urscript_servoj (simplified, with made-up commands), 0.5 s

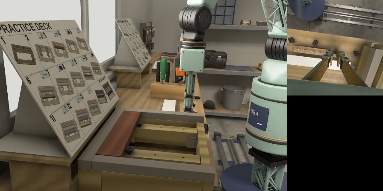R joints -14 33 122 0 26 44, 641 157 45, 0 0 -100, 50 87 0, 12. Torso joints 17. Base. Camera 1155 1000 388, -35 -89 -28, -93 36 3
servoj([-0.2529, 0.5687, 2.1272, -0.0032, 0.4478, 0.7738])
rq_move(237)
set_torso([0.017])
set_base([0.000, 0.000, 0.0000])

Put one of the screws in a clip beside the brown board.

servoj([-0.2530, 0.5545, 2.1228, -0.0032, 0.4661, 0.7708])
rq_move(255)
set_base([0.000, 0.000, -0.0002])
